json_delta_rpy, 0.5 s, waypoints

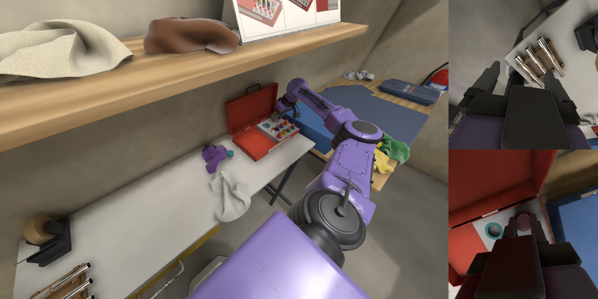R 480 -708 49, 31 -6 -95, -18 -98 0, 30. L 319 380 121, 0 0 -100, 64 -77 0, 94. Base. Head -38 48. Camera 112 -48 556, 53 -41 -74, -62 -79 0

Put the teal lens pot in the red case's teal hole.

{"right": {"position": {"x": 0.1, "y": -0.3, "z": 2.2}, "rotation": {"roll": 0.3, "pitch": 0.1, "yaw": 0.3}, "grip": 0.43}, "left": {"position": {"x": 0.2, "y": -0.2, "z": 0.1}, "rotation": {"roll": 0.0, "pitch": 0.0, "yaw": -0.4}}, "head": {"pan": 0.2, "tilt": 0.1}}
